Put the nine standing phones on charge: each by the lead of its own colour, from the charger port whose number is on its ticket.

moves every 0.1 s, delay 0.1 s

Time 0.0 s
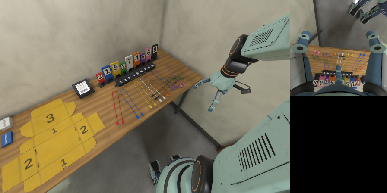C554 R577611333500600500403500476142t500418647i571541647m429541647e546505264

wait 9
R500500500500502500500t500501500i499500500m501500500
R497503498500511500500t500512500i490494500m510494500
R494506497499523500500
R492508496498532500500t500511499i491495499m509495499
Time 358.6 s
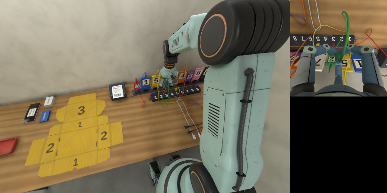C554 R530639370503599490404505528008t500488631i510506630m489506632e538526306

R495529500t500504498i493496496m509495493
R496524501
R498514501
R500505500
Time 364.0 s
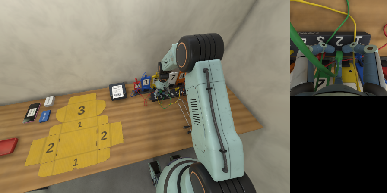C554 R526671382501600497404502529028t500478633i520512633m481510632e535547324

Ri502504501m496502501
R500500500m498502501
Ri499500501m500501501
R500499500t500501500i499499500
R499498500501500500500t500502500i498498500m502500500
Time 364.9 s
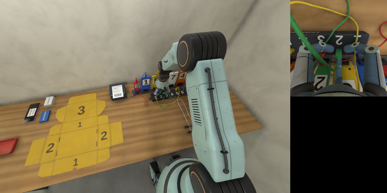C554 R526669382500600499404500528027t500479633i518511633m481511633e535544323

Rt500504499
R500500500t500504500i495497500m505497500
Rt500503500i495497500m504497500
R500501500t500503500i496497500m504497500
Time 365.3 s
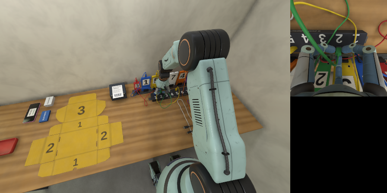C554 R526667382500600500404500528017t500483633i514508633m486509633e535543322

R500502500t500504500i495497500m504497500
Rt500504500i495497500m505497500
Rt500499500i499500500m501500500
R500502500t500508495i488494491m512493491
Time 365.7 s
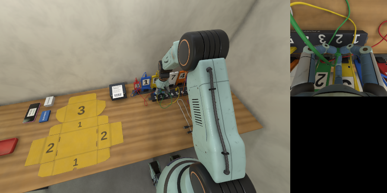C554 R526667382500600500404500528009t500486633i510505634m489506634e535543322

R500503500t500516488i479488480m521488480
R500504501t500522483i473485471m527485472
R500507501
R500511501
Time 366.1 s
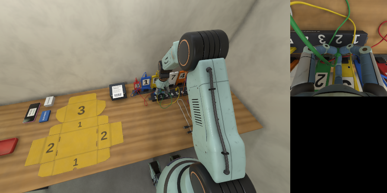C554 R526668382500600500404500528008t500487632i510505633m489506632e535544323

R500514501t500520484
R501514500
R501511501
R501508501i473485473m526485474
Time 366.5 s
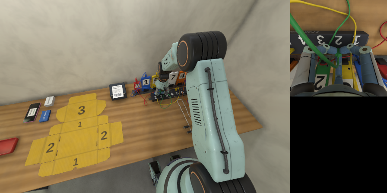C554 R526669383500600501404500528008t500487632i510506633m490507632e535545324

R501507501t500514489i480489481m519488482
Rt500502497i495497494m505497495
R501506501t500493501i507504499m494503500
R501504501t500491501i509505500m491504501
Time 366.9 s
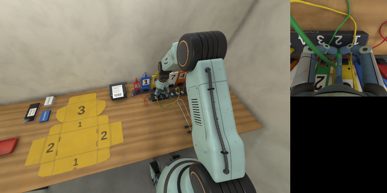C554 R526670382500600500404500528009t500486630i511506631m489507630e535545323

R501501500t500490502i509506502m490505502
R501498500t500493502i507505502m494503502
Ri505504501m498501500
R500500500t500499501i501501501
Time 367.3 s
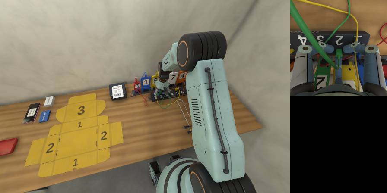C554 R526670382500600500404500528029t500476633i520511632m481511632e535545323

Rt500502499i499499500m501500500
Rt500503499i497498500
hold
hold
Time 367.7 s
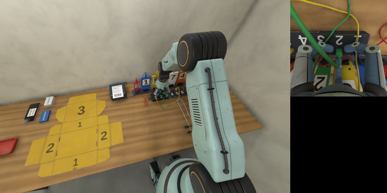C554 R526670382500600500404500528026t500478632i518511633m482511632e535545323

hold
R500487500
R501474499
R506468495
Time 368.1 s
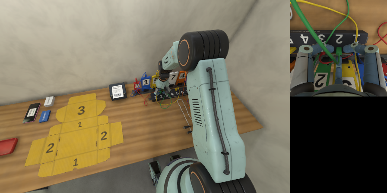C554 R526664382500600500404500528026t500479632i518511633m482511632e535542321

R514468489
R526472481
R536478473499501500500
R541482468498509500500
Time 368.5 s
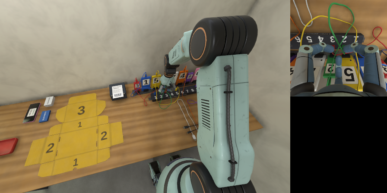C554 R537652374500600500404500529026t500479632i518511633m482511632e541530312

R541485468498519499500
R541488468497530498500
R538491469496539498500
R536493472496544497500
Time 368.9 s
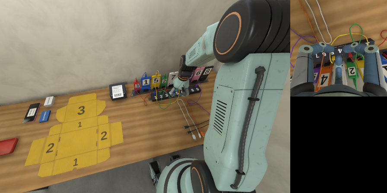C554 R554647360500600497424503565026t500479632i518511633m482511632e548522303

R534495473497545496500
R533495473497545496500
R533494473497546495500
R534495473497546495500
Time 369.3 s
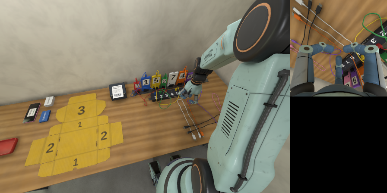C554 R569645348502600492483508598026t500479632i518511633m482511632e553519297

R533495474497546495500
R532495474498545495500
R532495474498545494500
R532495474498545494500
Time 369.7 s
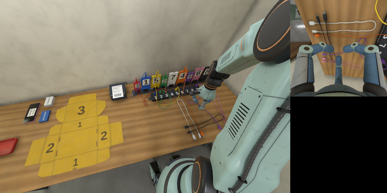C554 R583642336501599488550510586026t500479632i518511633m482511632e558516292

R531495474498545494500
R531495475498546493500
R531495475498546493500
R531495475498545493500
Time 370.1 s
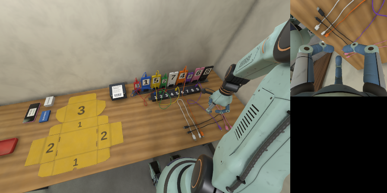C554 R597640325501599485594505534026t500479632i518511633m482511632e562514288

R531495475499544493500
R531495475499545492500
R529495476499542493500
R523496481499534494500
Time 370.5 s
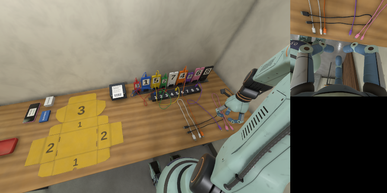C554 R610638314500599484595495469026t500479632i518511633m482511632e567514284

R516498487499523496500
R508499493499512498500
hold
hold
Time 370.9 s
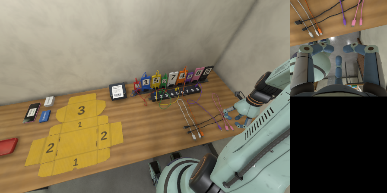C554 R614637310499599483585492449026t500479632i518511633m482511632e569514283

hold
B500498500
B500491500
B500483500
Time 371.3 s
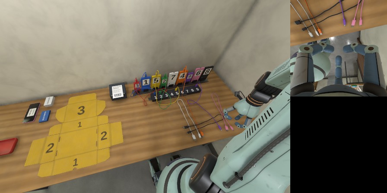C554 R614637310500599483586491449026t500479632i518511633m482511632e569513283

B500476500
B501472499
B501471499
B500474499
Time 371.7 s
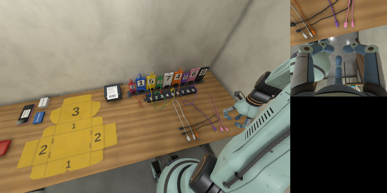C554 R614638310499599483586492449026t500479632i518511633m482511632e567514283

B500480500
B500488500
R498499500500500499500
hold
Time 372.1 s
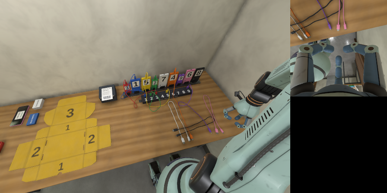C554 R614638310500598483586491449026t500479632i518511633m482511632e568514283

hold
hold
hold
hold
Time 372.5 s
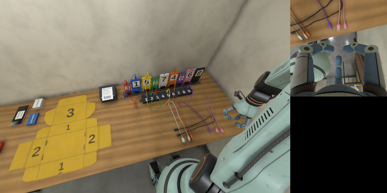C554 R614637310500598483586491449026t500479632i518511633m482511632e568514283

hold
R500513500500501500500
R500528500500503501500
R501538501500504501500
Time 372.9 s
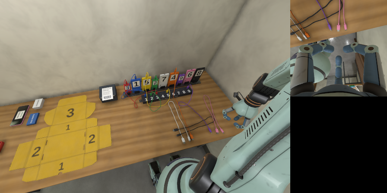C554 R614643310499598483585492447026t500479632i518511633m482511632e572516286

R501543501500504500500
R500545500500504500500
R500544500500504500500
R501538500501504499500
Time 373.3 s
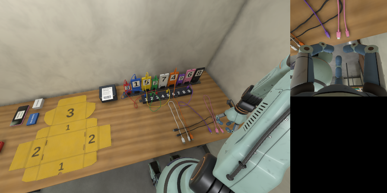C554 R614662311497598482581492442026t500479632i518511633m482511632e582526297

R500529500
R499516500
hold
R500500500500501500500
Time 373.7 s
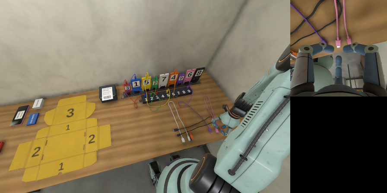C554 R614670311498598483580492441026t500479632i518511633m482511632e585531300

hold
hold
R500509500500498500500
R499518500500497500500
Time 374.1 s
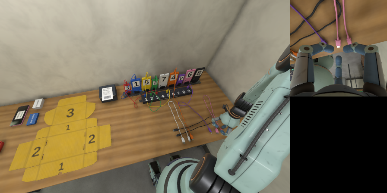C554 R614671311498598483580492441026t500479632i518511633m482511632e586532301

R499520500500497500500
R500515500
R500512500
R500510500t500504500i496497500m504497500
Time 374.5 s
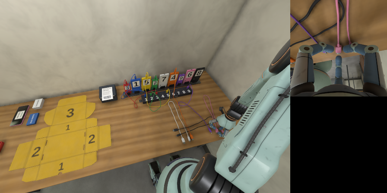C554 R614679311498598483582492443026t500479632i518510632m482511632e589537305

R500507499i496498500
R500504497t500504500
Rt500500499i499500499m502499500
Rt500502499i496498498m504498499
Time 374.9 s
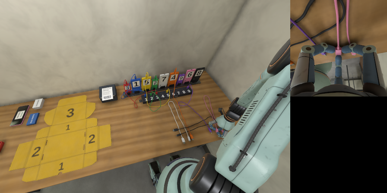C554 R614680310498598483582491443019t500482632i515508632m485509631e589538305

R500502500t500503498i494497497m505497498
hold
hold
Rm504498499
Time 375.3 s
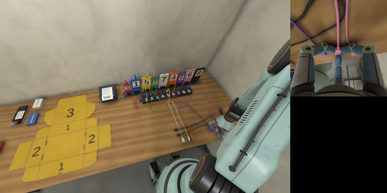C554 R614680310498598483582491443016t500483632i513508631m486508630e590538305

R500500500
R500493500t500503498
R500485500
R500476500t500503499m503498499
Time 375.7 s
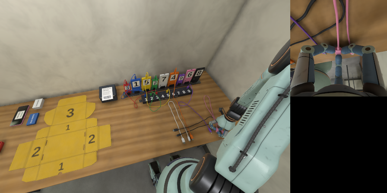C554 R614676310498598483582492443015t500483632i513508631m487508631e588535304

R500468500500499500500
R499457503501497501500
R498449508502492501500m503498498
R494455518505480503500m504498497
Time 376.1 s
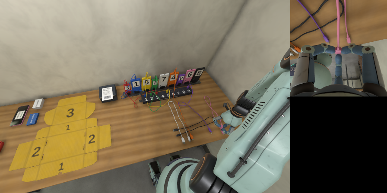C554 R613657313499599486587494451015t500483632i513508631m487508632e579524295

R491467529508468504500
R489480535509463504500
R489487537510461504500
R489491536510460503500
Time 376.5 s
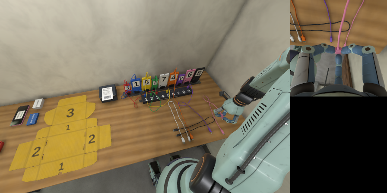C554 R609649326498600496600502497015t500483632i513508631m487508631e572519291

R489491536511459501500
R488491536511460500500
R488491536511460499500
R489491536511460498500
